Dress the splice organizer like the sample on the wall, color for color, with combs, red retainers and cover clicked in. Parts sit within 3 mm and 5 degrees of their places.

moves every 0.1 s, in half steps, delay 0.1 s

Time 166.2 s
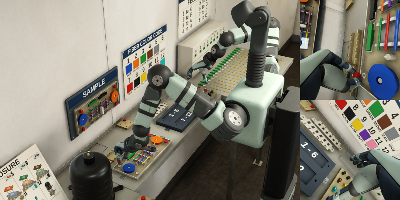C531 R559748719500600500415500553080t513490603i518589604m503590605r489590602e644680719 L465782603464592487547506412006t513475604i513450606m506463556r492465550e510672584

L501502498
hold
hold
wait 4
L503498499
hold
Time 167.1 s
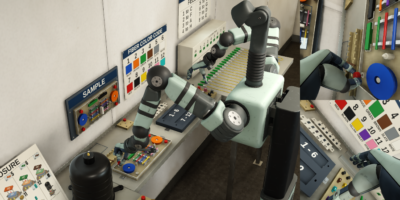C531 R559748719499600500415500553080t513490603i518589604m503590605r489590602e644680719 L465782603464592487547506412006t513475604i513450606m506463556r492465550e510673584

hold
hold
L498500499
L497502501501500498500
L499504502
L500506500
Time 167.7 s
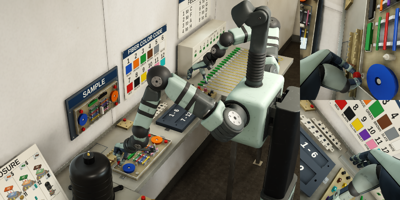C531 R559748719499600500415500553080t513490603i518589604m503590605r489590602e644680719 L465783603465593488547506412006t513475604i513450606m506463556r492465550e510673584

L501506498
L502506497
L502504497
L502504497t500493498i501506498
L501504498498500499500t500492498i501507498r500500499
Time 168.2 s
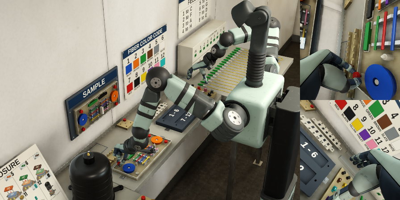C531 R559748719499600500415500553080t513490603i518589604m503590605r489590602e644680719 L465784603464593488547507412006t512474604i513450606m506463556r492465550e509674584

L501504498t501491498i502508498m500500499
Lt502490497i502510497m500500498r500499498
Li502511496
Lt502489497i501512496m500500498r500499498
L502500497
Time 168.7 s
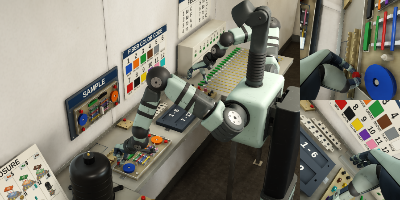C531 R559748719499600500415500553080t513490603i518589604m503590605r489590602e644680719 L465784603465593487547506412005t512474604i513451606m506463554r491464548e509674585

L502496497
L502494497
L501492498t502492498i502508498
Lt501495499i501505498r500500501
Lm500500501
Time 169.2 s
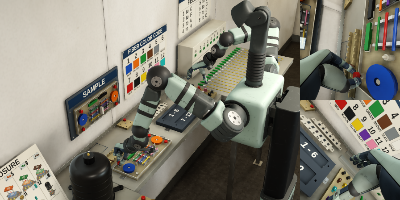C531 R559748719500600500415500553080t513490603i518589604m503590605r489590602e644680719 L465783603465593487547506412005t512474604i514450606m506463553r491464547e510673585

Lm500500502r500501502
hold
hold
L502502497
L502504497
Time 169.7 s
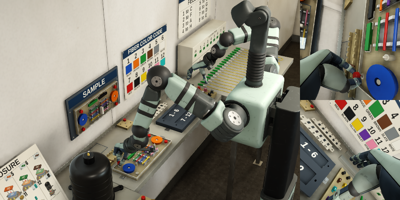C531 R559748719499600500415500553080t513490603i518589604m503590605r489590602e644680719 L465783603465593487547506412006t512475604i513450605m506463555r492465549e510673585

L501506498503500499500
L501506498
L501506498
Lt502493499i501506499r500500501
Lt502492498i501507498
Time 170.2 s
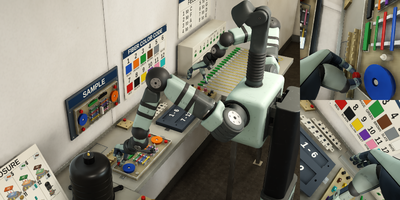C531 R559748719499600500415500553080t513490603i518589604m503590605r489590602e644680719 L465785603465593488547506412006t512475605i513450605m506463555r492465549e509675584

L501500498t502494499i501506499
L501498498500500500500t501494498
hold
Lt500495499i500504499
Lt500498500i500501500
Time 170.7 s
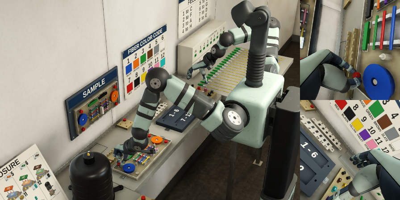C531 R559748719500600500415500553080t513490603i518589604m503590605r489590602e644680719 L465785603465593488547506412006t513475604i514450606m506463555r492465550e509675584

L501500498t500500501i500499500
Lt500501500
Li500499500
Lt501501499
Lt501503500i500497500
